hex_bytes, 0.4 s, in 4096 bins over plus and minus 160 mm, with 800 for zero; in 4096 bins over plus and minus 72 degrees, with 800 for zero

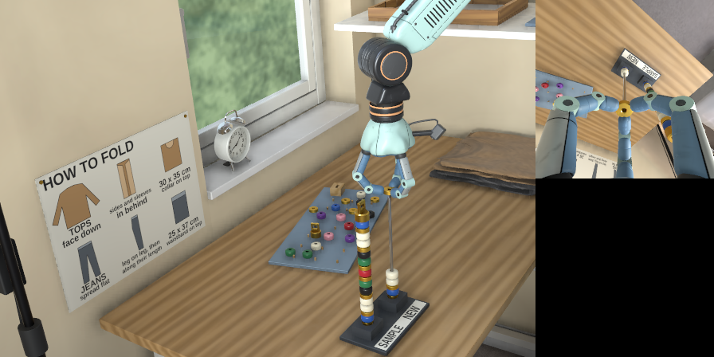R 169 563 1169, 0 100 0, -55 0 -84, 18, tips 0 -18 132, 15 8 132, -15 8 132. Base. Camera 817, -4 40 92, 99 10 0

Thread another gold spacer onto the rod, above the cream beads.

7FE80292E800800800F9B8008008008067F1809800800800800800800
